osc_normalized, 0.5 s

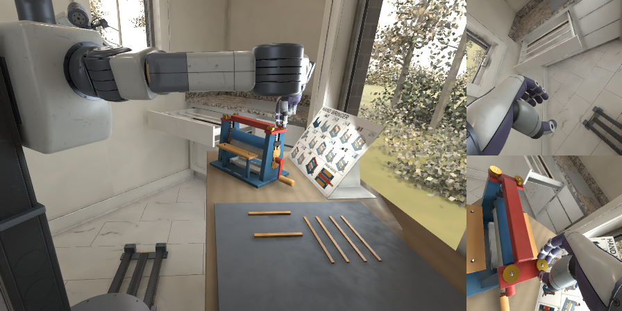R 583 -452 1057, 0 0 -100, 87 50 0, 16, tips 9 31 123, 24 62 125, 5 62 124, -10 42 57, -22 41 51. L 471 349 1220, 0 0 -100, -98 -20 0, 42, tips 15 -18 125, 21 -75 125, 4 -76 125, -12 -76 122, -27 -78 109. Base. Camera -301 -707 1258, 83 43 -35, 47 -88 4

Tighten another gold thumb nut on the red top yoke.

[0.010, 0.001, 0.000, 0.000, -0.008, -0.534, 1.00, 0.022, 0.005, -0.004, 0.000, 0.000, 0.000, 0.000, 0.000, 0.000, 0.005, 0.007, -0.007, -0.003, 0.006, -0.006, 0.000, 0.000, 0.000, 0.000, 0.000, 0.000, 0.12, 0.000, 0.000, 0.000, 0.000, 0.000, 0.000, 0.000, 0.000, 0.000, 0.000, 0.000, 0.000, 0.000, 0.000, 0.000, 0.000, 0.000, 0.000]
